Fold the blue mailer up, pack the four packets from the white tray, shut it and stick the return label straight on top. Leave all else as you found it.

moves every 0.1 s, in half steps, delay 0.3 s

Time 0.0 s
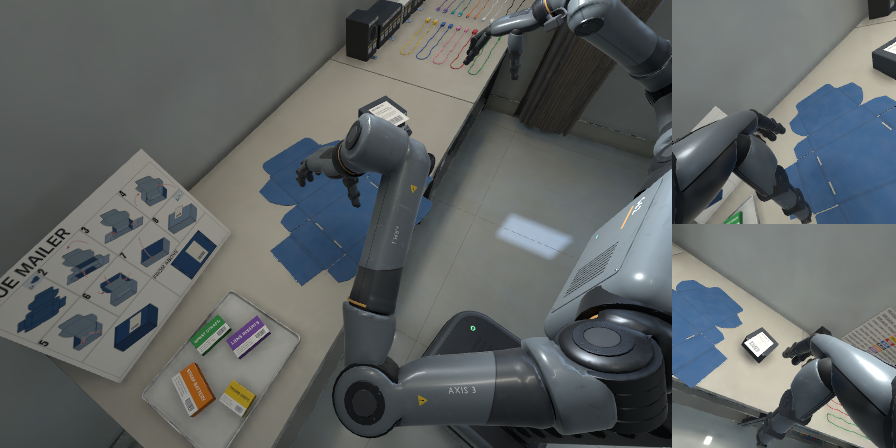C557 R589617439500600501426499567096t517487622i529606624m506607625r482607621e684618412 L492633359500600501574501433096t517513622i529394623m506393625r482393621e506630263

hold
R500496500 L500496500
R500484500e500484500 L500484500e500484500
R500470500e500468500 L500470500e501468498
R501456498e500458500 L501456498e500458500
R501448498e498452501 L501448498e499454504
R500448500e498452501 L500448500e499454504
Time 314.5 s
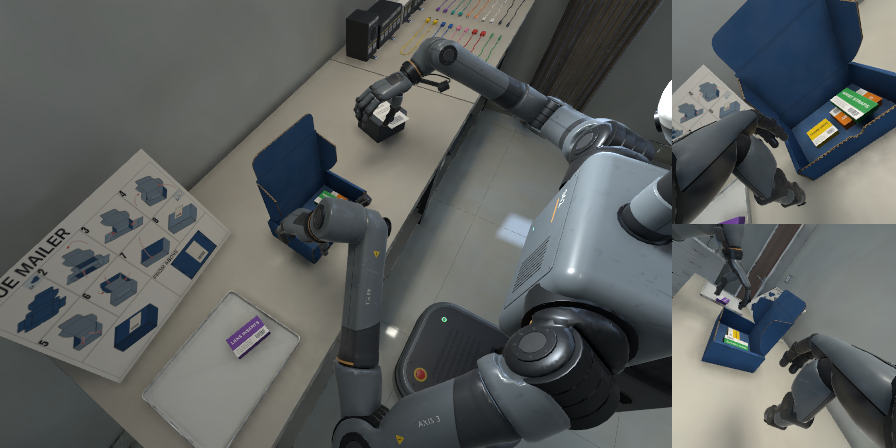C557 R520653435466593485415463462062t517508624i527586625m506587625r484586621e634648426 L474664342500600500578500438076t516500624i528407625m506407624r483407621e506654244

L447508426500508500500
L447510426499508502500
L449510427498508499500
L448510429498510499500
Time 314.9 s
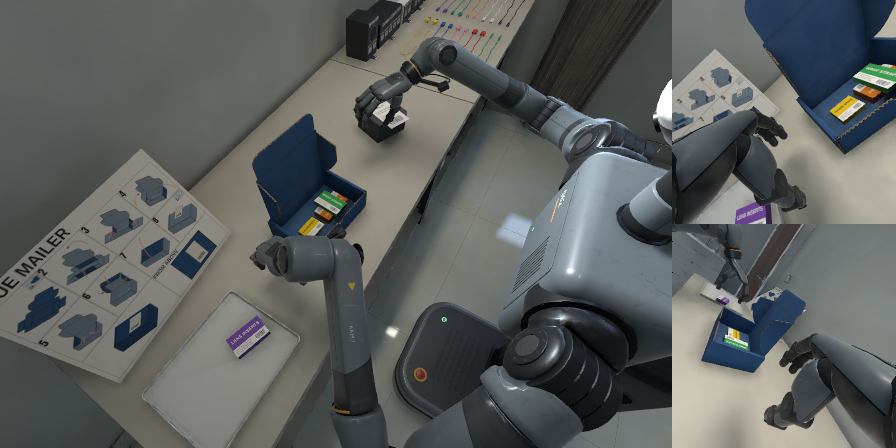C557 R520653435466593485415463462062t517508624i527586625m506587625r484586621e634648426 L463665327501600500576500435078t516501623i528406625m506406625r483406621e510651233

L450512429500510500500
L452514430500508500500
L453514434500508500500
L464522449500506500500
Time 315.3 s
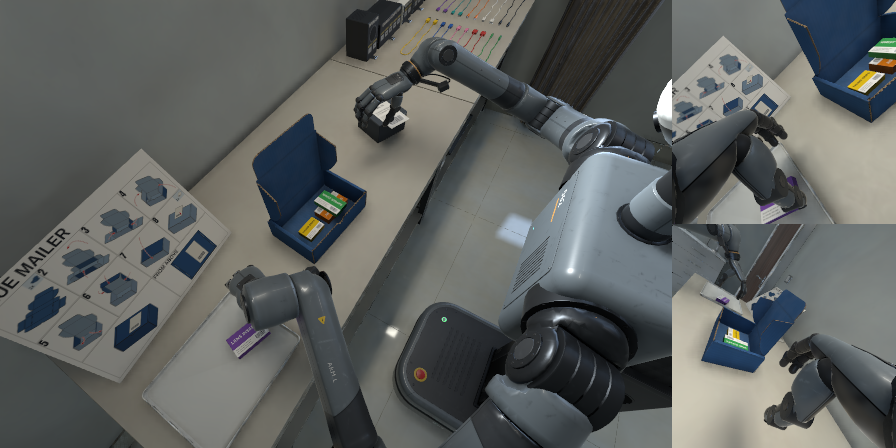C557 R520653435466593485415463463062t517508624i527586625m506587625r484586621e634648426 L450668309500600500570500429078t516501623i528406625m506406625r483406621e517648222

L478532465500504500500
L489538485
L497536497
L500522500
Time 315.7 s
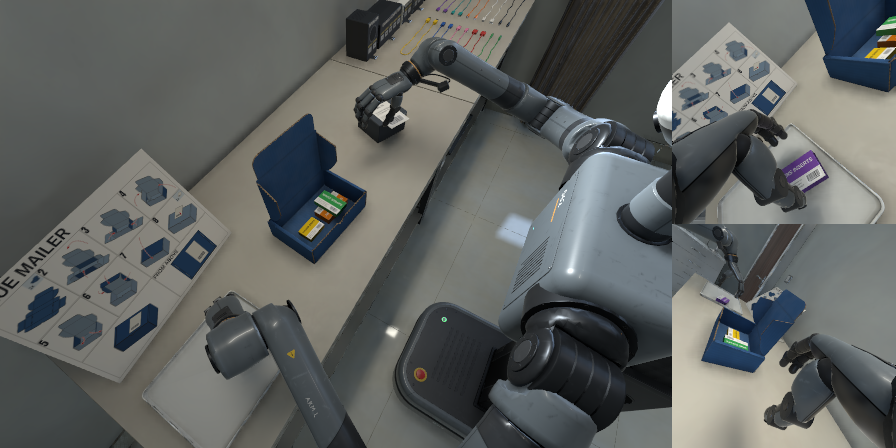C557 R520653435466593485415463462062t517508624i527586625m506587625r484586621e634648426 L442673297501600500567500425078t516501623i528406625m506406625r483406621e520647218

L500508500
hold
hold
L500514500
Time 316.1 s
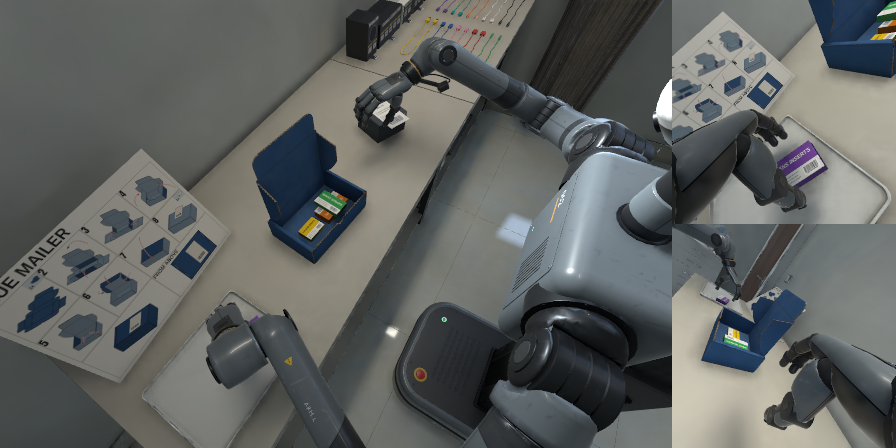C557 R520653435466593485415463462062t517508624i527586625m506587625r484586621e634648426 L442678297500600500567500425078t516501623i528406625m506406625r483406621e521649218

L498528499
L499532498
L501528498
L501526498
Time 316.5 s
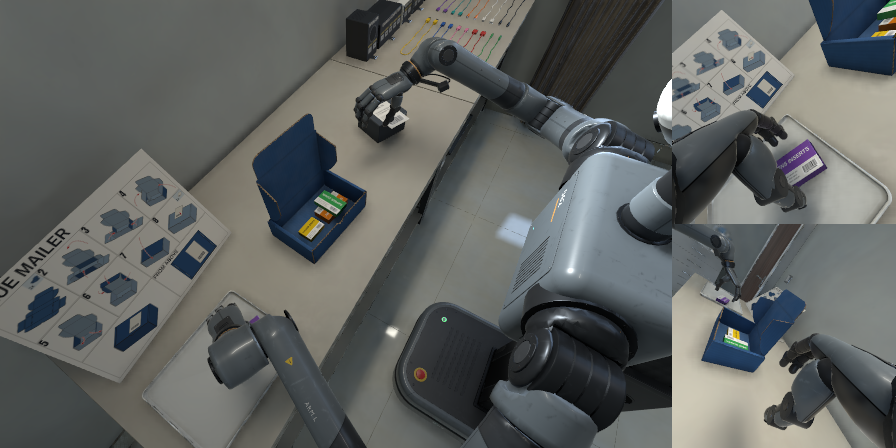C557 R520653435466593485415463462062t517508624i527586625m506587625r484586621e634648426 L441681297500600500567500426078t516501623i528406625m506406625r483406621e521650219

L500524500
L500514500
hold
hold
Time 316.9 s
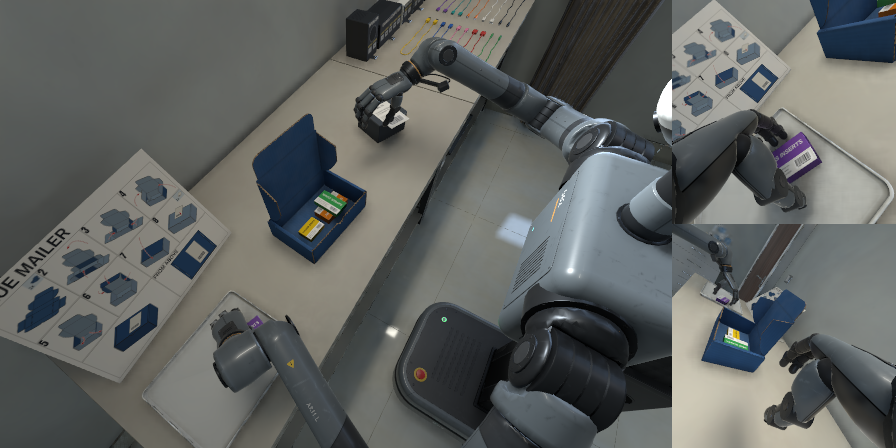C557 R520653435466593485415463462062t517508624i527586625m506587625r484586621e634648426 L441687297500600500567500425078t516501623i528406625m506406625r483406621e522652219

L500502500t501494500i500505500m500505500r500505500
hold
Lt500494500i500505500r500505500
Lt500494500i500505500m500505500r500505500
Lt500494500i500505500m500505500r500505500
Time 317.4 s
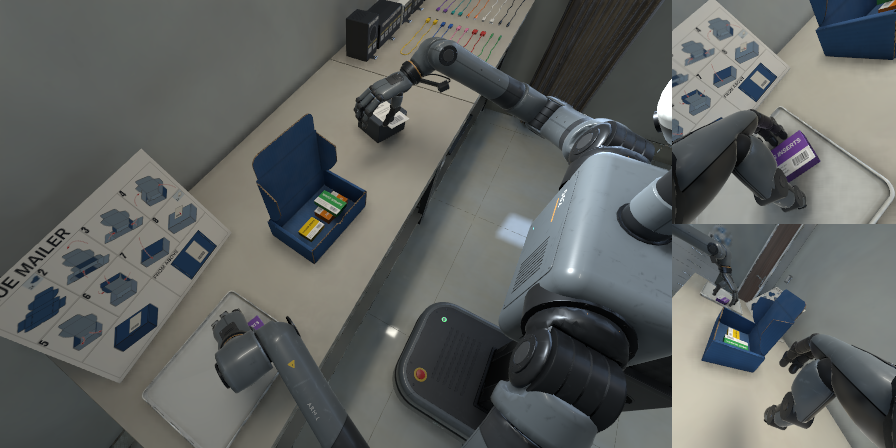C557 R520653435466593485415463462062t517508624i527586625m506587625r484586621e634648426 L441687297500600500567500425074t517498623i528409625m506407625r483409621e523652219

Lt500495500i500505500m500505500r500505500
Lt500495500i500505500m500505500r500505500
Lt500496500i500505500m500505500r500505500
Lt500496500i500505500m500505500r500505500
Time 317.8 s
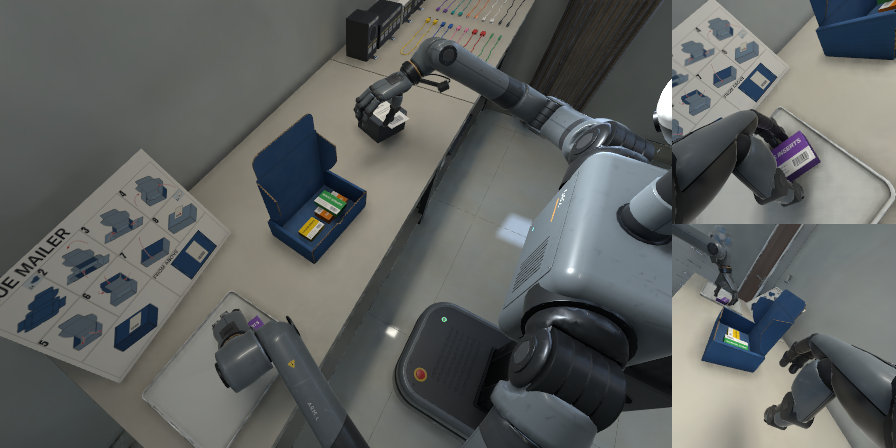C557 R520653435466593485415463463062t517508624i527586625m506587625r484586621e634648426 L441687297500600500567500425062t517491623i527415625m506411624r484415621e523652219

Lt500496500i500505500m500505500r500505500
Lt500496500i500505500m500505500r500505500
Lt500501500i500501500m500505500r500505500
Li500499500m500505500r500499500
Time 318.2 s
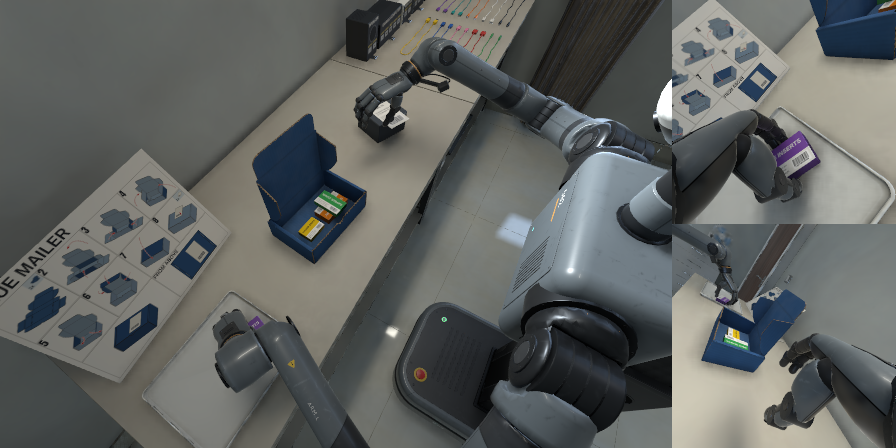C557 R520653435466593485415463462062t517508624i527586625m506587625r484586621e634648426 L441687297500600500567500425054t517487623i527420625m506414624r484420621e523652219

Lm500505500
Lm500505500
Lm500505500
Lm500505500
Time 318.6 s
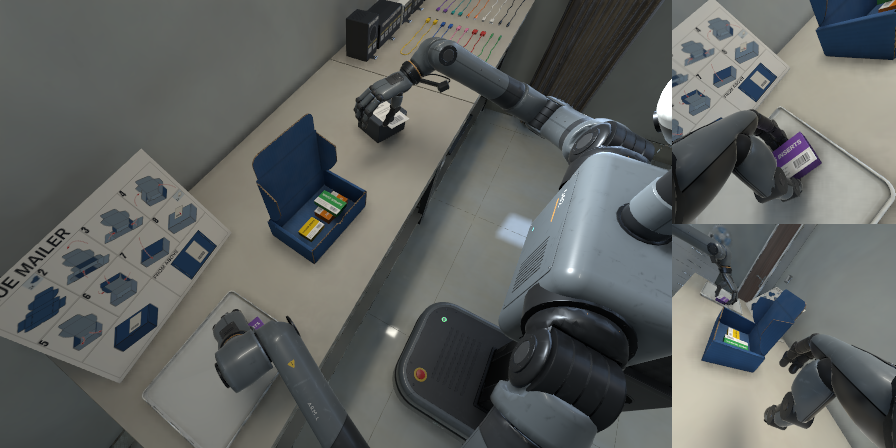C557 R520653435466593485415463462062t517508624i527586625m506587625r484586621e634648426 L441687297500600500567500425051t517487623i526422625m506417625r485423621e523652219

L500502500m500505500
Lm500505500
Lt500499500i500501500m500501500
Lt500492500i500504500m500501500r500501500
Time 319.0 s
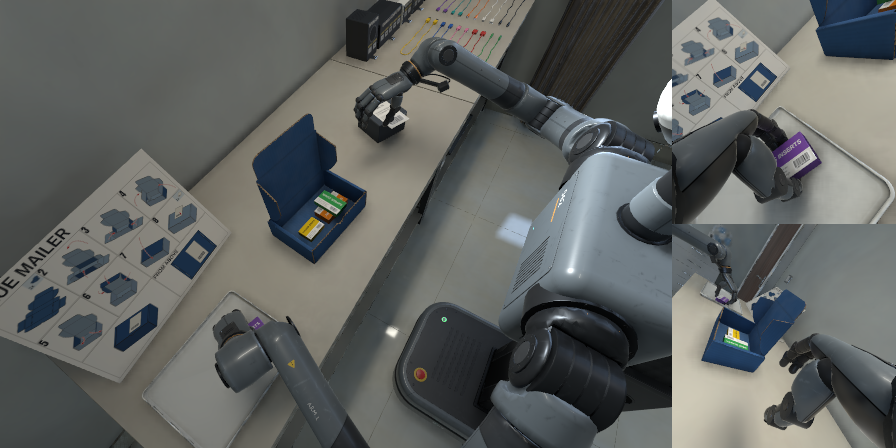C557 R520653435466593485415463462062t517508624i527586625m506587625r484586621e634648426 L441687297500600500567500425049t517487623i526421625m506422625r485421621e523652219

Lt501486499i499507499m500503499r500502500
Lt501483498i499508499m500505499
Lt501485498i499508499r500502500
Lt501484498i499510499m500507499r500502500
hold
Lr500503500
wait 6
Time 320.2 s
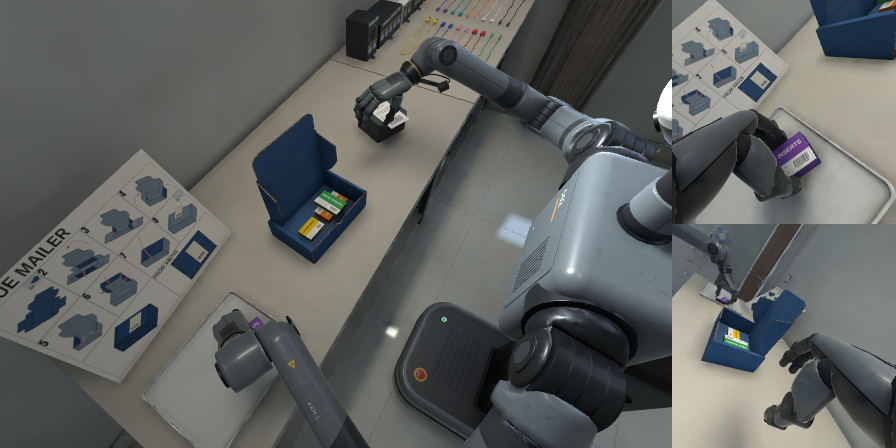C557 R520653435466593485415463462062t517508624i527586625m506587625r484586621e634648426 L441687297500600500567500425045t517484624i526423625m506423625r485423621e523652219

hold
L501492498
L502476499
L502448501
L501426502
L513420522500498500500
L534432552500494500500
L552454578500490500500
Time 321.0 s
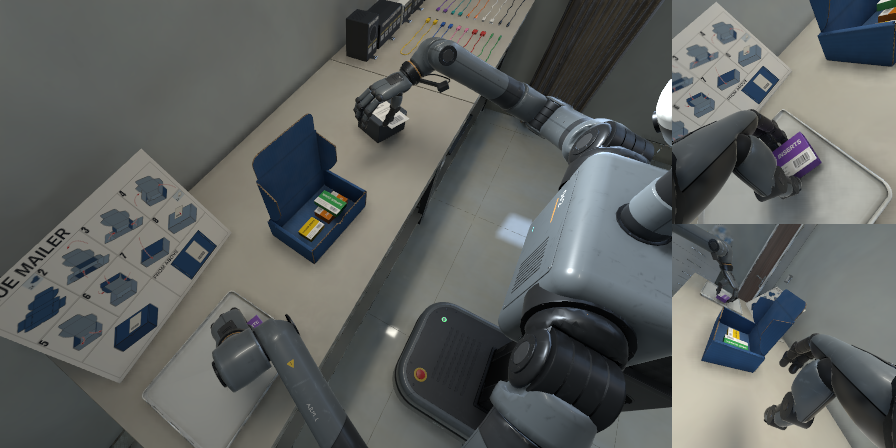C557 R520653435466593485415463462062t517508624i527586625m506587625r484586621e634648426 L442682297500600500567500426045t517485624i526424625m506423625r485423621e522650218

L565474591500488500500
L569484599500488500500
L571486601500488500500
L571488599500488500500
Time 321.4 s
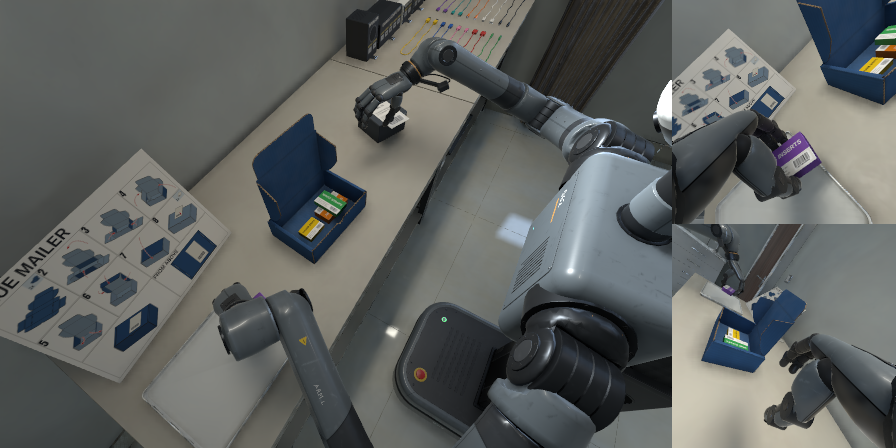C557 R520653435466593485415463462062t517508624i527586625m506587625r484586621e634648426 L450667309500600500571500429045t517485624i526424625m506423625r485423621e516648223

L573492600500490500500
R500500500 L574494598502494501500
L572496595502496501500
L556500595
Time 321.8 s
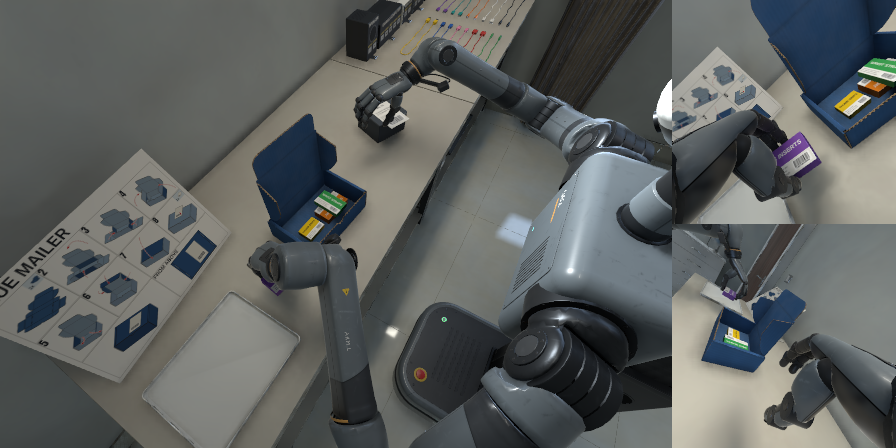C557 R520653435466593485415463462062t517508624i527586625m506587625r484586621e634648426 L464665328501600499576499435045t517485624i526424625m506423625r485423621e510650233

L529504596
L497506592
L472508584
L470506560
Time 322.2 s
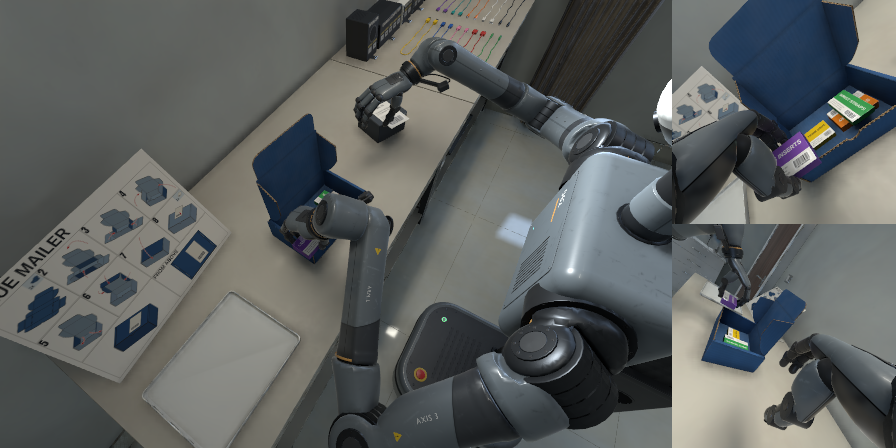C557 R520653435466593485415463462062t517508624i527586625m506587625r484586621e634648426 L479664350500600500579500439045t517485624i526424625m506423625r485424621e503653252

L483502525
L495500503
hold
hold
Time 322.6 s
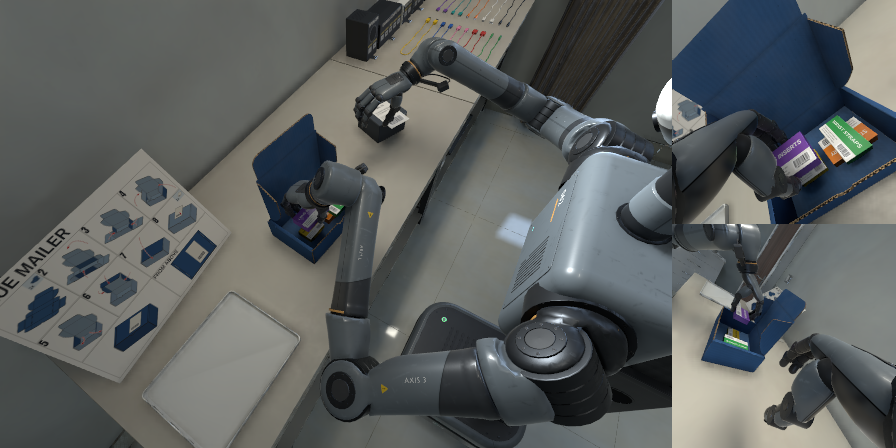C557 R520654436466593485415463463062t517508624i527586625m506587625r484586621e634648426 L475666368501600499579499438045t517485624i526424625m506423625r485424621e500652268

L495532503
L493562504
L493568504
L495560505
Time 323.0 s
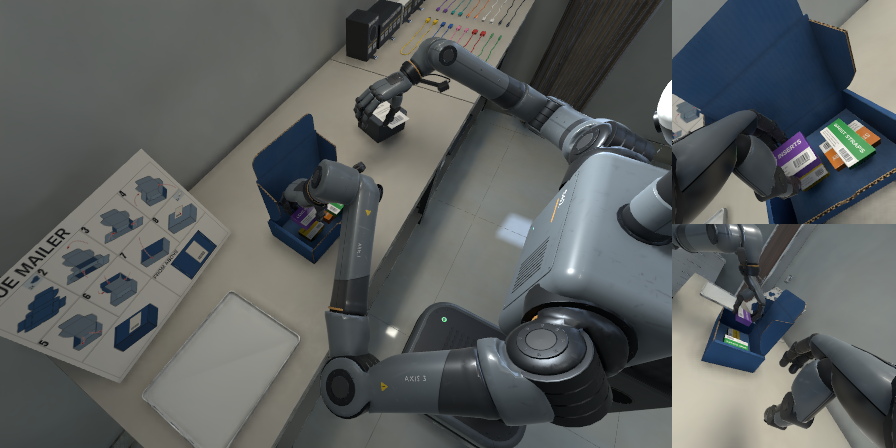C557 R520653435466593485415463462062t517508624i527586625m506587625r484586621e634648426 L475666368501600500579500438045t517485624i526424625m506423625r485424621e500652268

L497546503
L500530500
L502514501
hold
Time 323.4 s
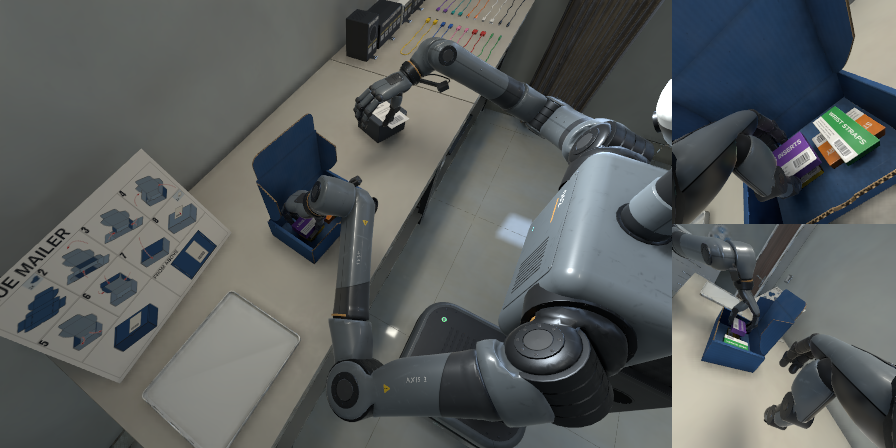C557 R520653435466593485415463462062t517508624i527586625m506587625r484586621e634648426 L473680369501600500579499438045t517485624i526424625m506423625r485424621e504657267

hold
hold
Lt501492499i500504499m500503499r500501500
Lt499500500i500501500m500501500r500501500
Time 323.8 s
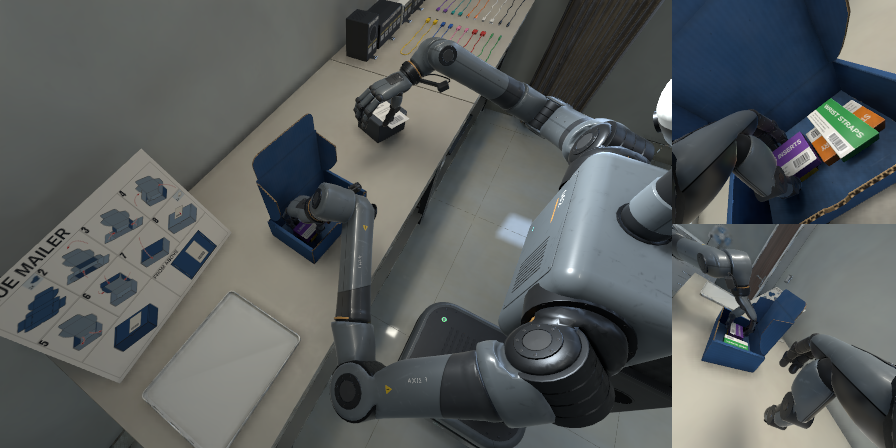C557 R520653435466593485415463462062t517508624i527586625m506587625r484586621e634648426 L473683370501600500579500438045t517485624i526424625m506423625r485424621e504658267

Lt500501500i500499500m500499500r500499500
Lt500501500i500498500m500498500r500498500
Lt500501500i500497500m500497500r500497500
L499500498t500502500i500497500m500497500r500496500
Lt500507500i501492500m500492500r499492500
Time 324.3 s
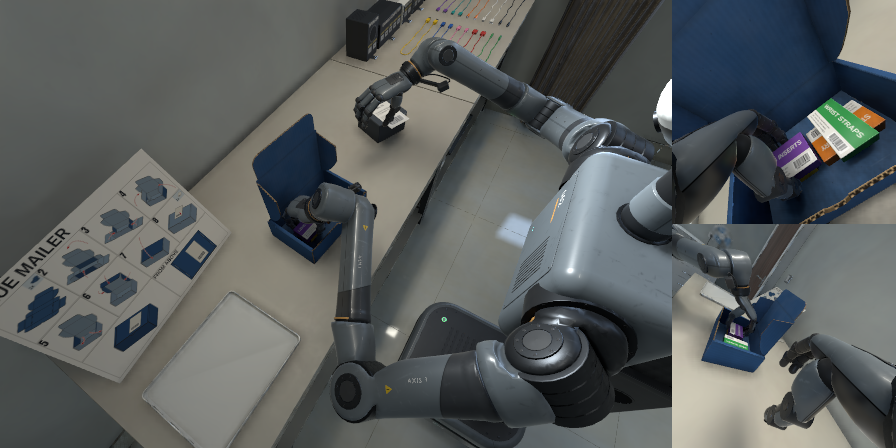C557 R520653435466593485415463462062t517508624i527586625m506587625r484586621e634648426 L473683370501600500579500438048t517487624i526423625m506423625r485423621e504658267

Lr499492500
hold
Lt500501500
hold
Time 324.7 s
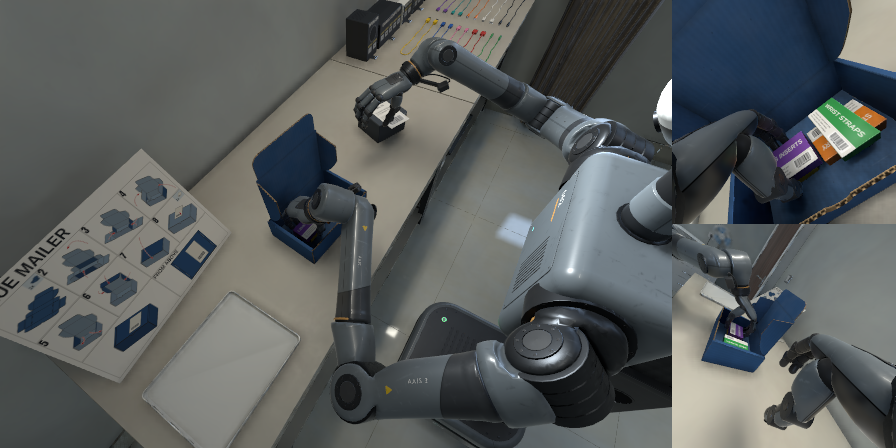C557 R520653435466593485415463462062t517508624i527586625m506587625r484586621e634648426 L473683369500600500579500438058t517491624i527416625m506417625r484417621e504658266

hold
L500488500
L500466500e488482505
L503440503
L505418503501500502500
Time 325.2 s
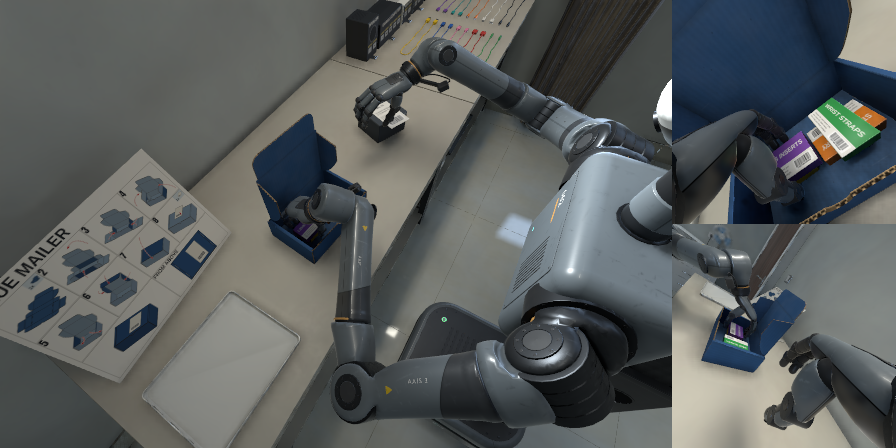C557 R520653435466593485415463462062t517508624i527586625m506587625r484586621e634648426 L473683369501600500579500438063t517493624i527413625m506413625r484413621e504658266

L517404505506500510500
L537396510513502520500
L544392515519504523500
L536388520521506524500
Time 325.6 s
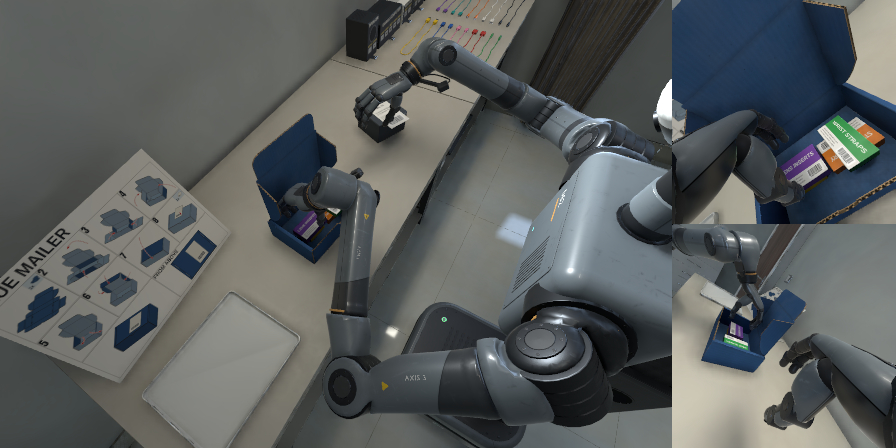C557 R520653435466593485415463462062t517508624i527586625m506587625r484586621e634648426 L474668370499600502579502438063t517493624i527413625m506413625r484413621e501653268

L513388520515504521500e481460524
R500500500 L490388522511502513500e479448534
L473390526508500508500e481444541
L464398528505500505500e485442544
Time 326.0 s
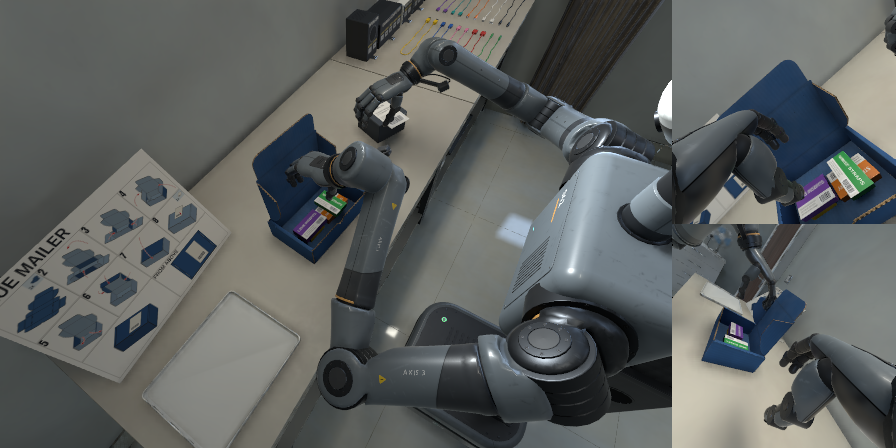C557 R520653435466593485415463462062t517508624i527586625m506587625r484586621e634648426 L481644374482597515575524438063t517493624i527413625m506413625r484413621e499649271

L455416536501498502500
L444448547497498497500
L446482548496498493500
L459512537497498495500
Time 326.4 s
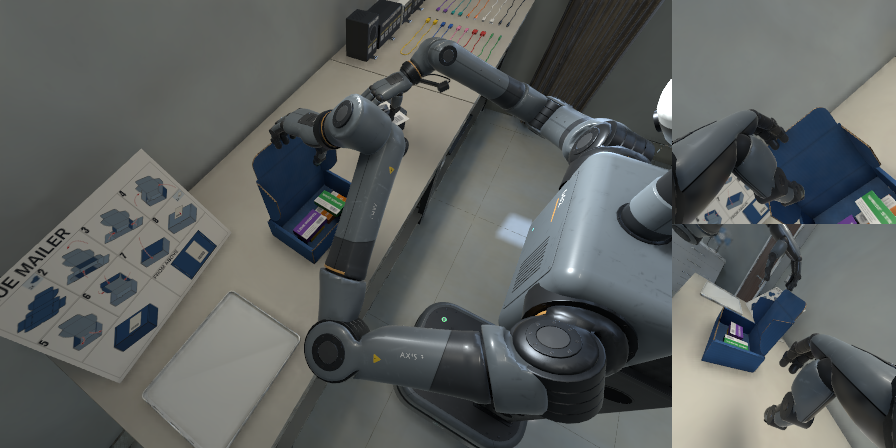C557 R520653435466593485415463462062t517508624i527586625m506587625r484586621e634648426 L475621380476595520573531439063t517493624i527413625m506413625r484413621e495637280

L476520523499500498500
L488512505
L496504499500500500500
L501502498
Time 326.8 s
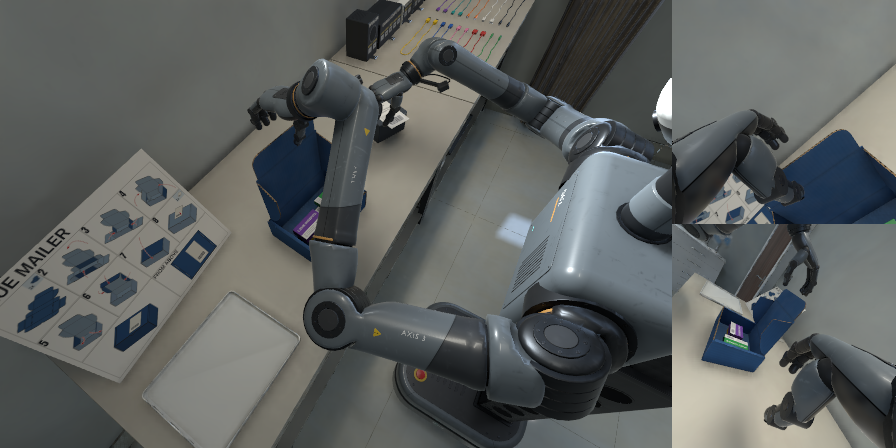C557 R520654435466593485415463463062t517508624i527586625m506587625r484586621e634648426 L465618389480597516575526439063t517493624i527413625m506413625r484413621e495629290

hold
L500510500t500496500i500504500m500505500r500504500
L500524500
L501534498i500505500m500505500r500505500
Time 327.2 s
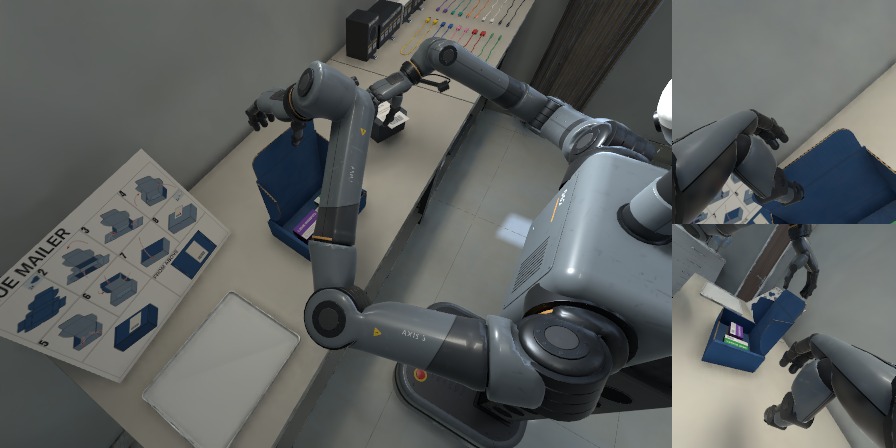C557 R520653435466593485415463462062t517508624i527586625m506587625r484586621e634648426 L464619389480597516575526439063t517493624i527413625m506413625r484413621e495629290

L501536498t500497500i500505500m500505500r500505500
L501528498t500497500i500505500m500505500r500505500
Lt500497500i500505500m500506500r500505500
L500502500t500497500i500505500m500506500r500505500
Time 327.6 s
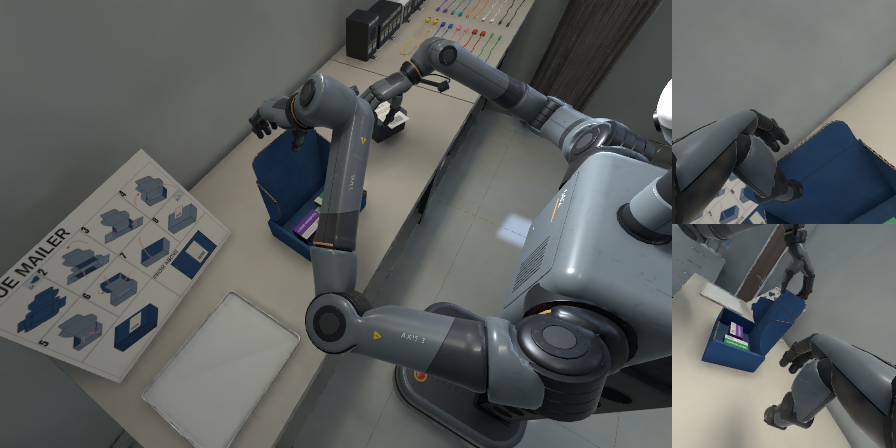C557 R520653435466593485415463462062t517508624i527586625m506587625r484586621e634648426 L464625389480597516575526439055t517490624i527418625m506418625r484417621e495631289

Lt500496500i500505500m500506500r500505500
Lt500496500i499505500m500506500r500506500
Lt500496500i499506500m500506500r501506500
Lt500495500i499505500m500506500r501506500
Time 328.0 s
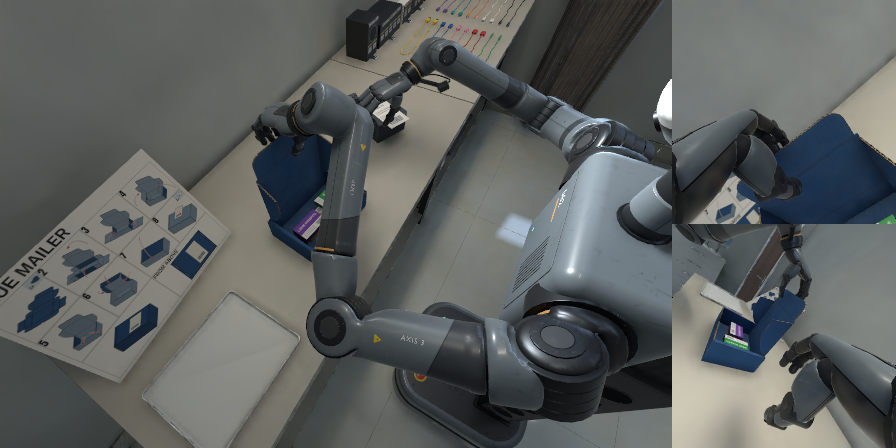C557 R520653435466593485415463462062t517508624i527586625m506587625r484586621e634648426 L464627389480597516575526439043t517486624i526425625m506427625r485424621e496634288

Lt500495500i499506500m500506500r501506500
Lt500495500i499506500m500506500r501506500
Lt500494500i499506500m500506500r501506500
Lt500494500i499506500m500506500r501506500
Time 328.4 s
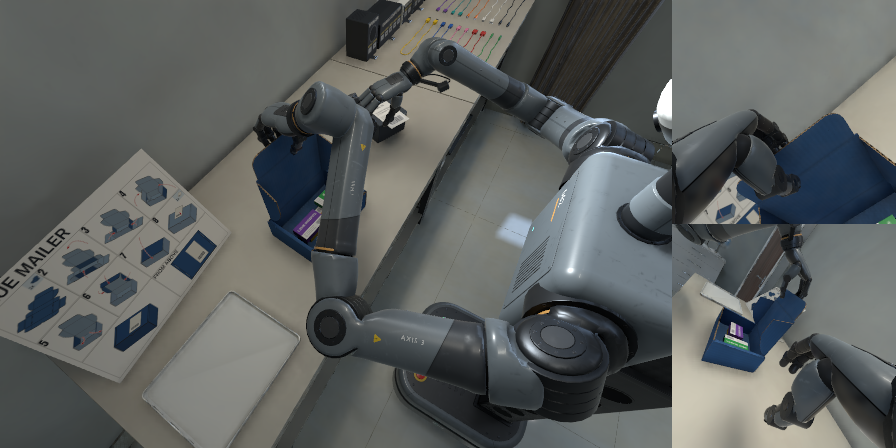C557 R520653435466593485415463462062t517508624i527586625m506587625r484586621e634648426 L464627389480597516575526439033t517481624i526431625m506433625r485431621e496634288

Lt500494500i499506500m500506500r501506500
Lt500494500i499506500m500506500r501506499
L501500498t500494500i499506500m500506500r501506499
Lt500494499i499507499m500506499r501506500
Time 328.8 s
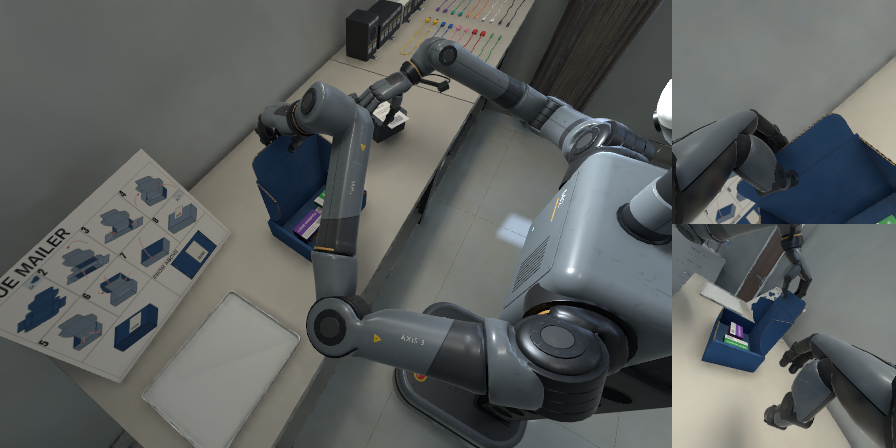C557 R520653435466593485415463462062t517508624i527586625m506587625r484586621e634648426 L464627389480597516575526439019t517475624i525438625m506440625r486438621e496634288

Lt500494499i499506499
Lt500494500r500504500
Li500502500m500501500
L505502495505498505500t500495498i500502499m500502499r500505500
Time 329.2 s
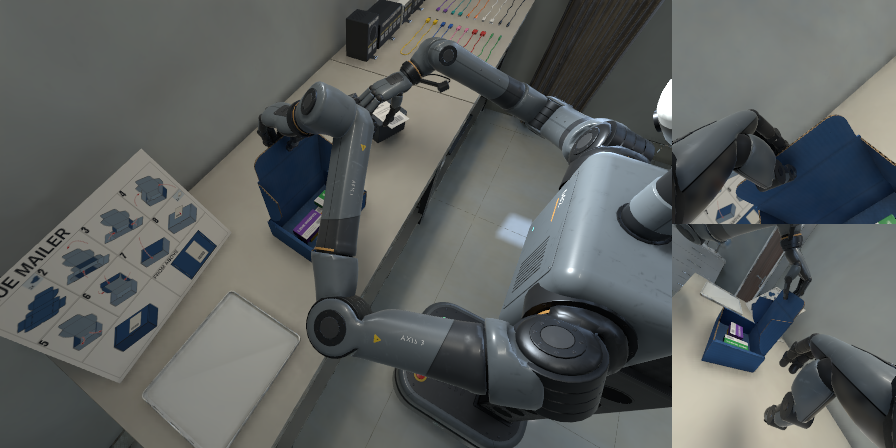C557 R520653435466593485415463462062t517508624i527586625m506587625r484586621e634648426 L464627389480597516575526439004t517468624i524446625m506447625r487446621e496634288

L516504486514498518500t502484493i499509496m500506497r500503499
L524508479522500526500t503473488i499515493m500509495r500505498
L526512478525500529500t504471486i499516492m500509495r501507497e504542443
L524514479523500529500i499517492m500510495r500506497
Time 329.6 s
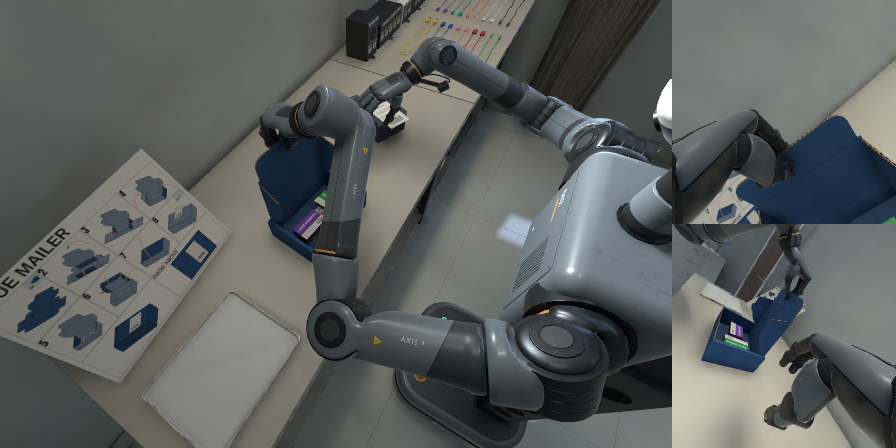C557 R520654435466593485415463463062t517508624i527586625m506587625r484586621e634648426 L466627388474594520574533441000t517464623i524449624m506449624r487448622e496637285

R498500499 L521518483523500529500t504472487
L518524486523500529500r501507497
L516530488523500529500r501507497
L511536488523500529500
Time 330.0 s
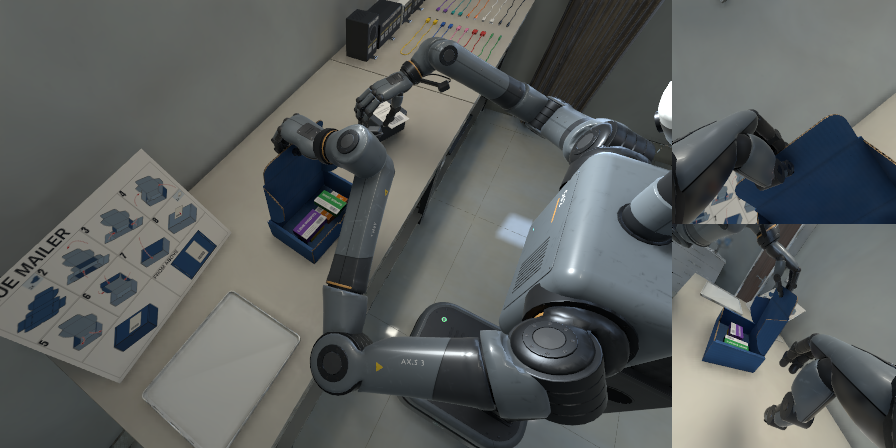C557 R520653435466593485415463462062t517508624i527586625m506587625r484586621e634648426 L470628384456583535565556448000t517463622i524449624m506449624r487448622e497643276

R499502502 L508542492524500527500
L505546495522498526500r500506497e528540466
L501552498522498526500e526534472
L496554501522500526500
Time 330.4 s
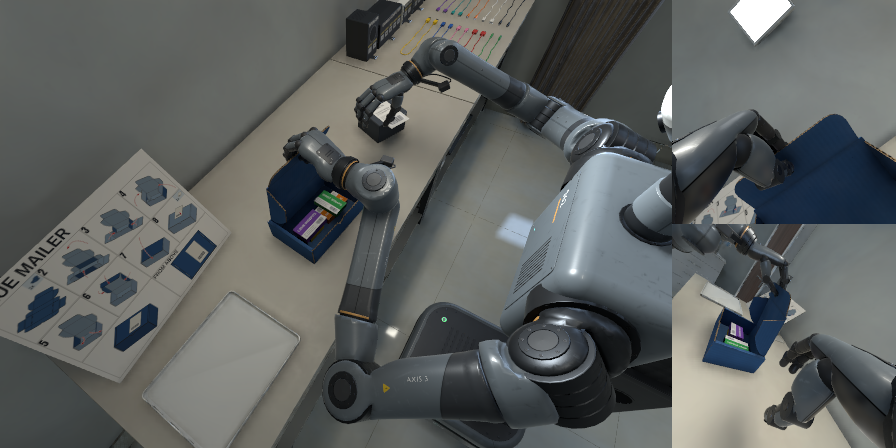C557 R520653435466593485415463462062t517508624i527586625m506587625r484586621e634648426 L474630381439563549548578460000t516462622i524448624m506449625r487448622e501652266

L495554503522500526500
L495548503524500527500m500510495r500504498
L495544505524500527500
L492542506520500526500
